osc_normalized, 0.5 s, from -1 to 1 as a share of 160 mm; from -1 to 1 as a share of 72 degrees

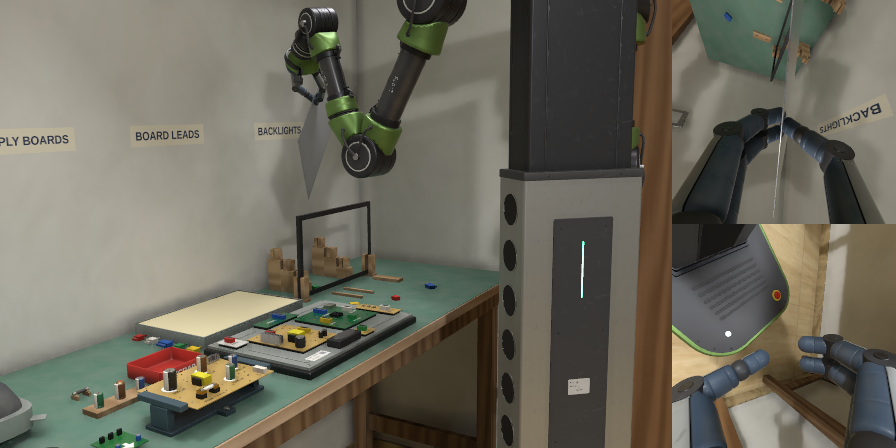R 127 -145 602, 13 66 -74, 39 65 65, 28, tips 0 -23 129, 12 22 131, -12 22 131. L 454 434 1329, 57 -31 -76, 46 89 -1, 0, tips 0 5 144, 12 -7 146, -12 -6 146. Base. Camera -1396 683 1267, 98 -16 -15, -16 -99 -2

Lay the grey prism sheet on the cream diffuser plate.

[0.000, 0.000, 0.000, 0.000, 0.000, 0.000, 0.55, 0.000, 0.000, 0.000, 0.000, 0.000, 0.000, 0.000, 0.000, 0.000, -0.607, 0.193, -0.291, -0.329, -0.057, 0.225, 1.00, 0.000, 0.000, 0.000, 0.000, 0.000, 0.000, 0.000, 0.000, 0.000, 0.000, 0.000, 0.000]
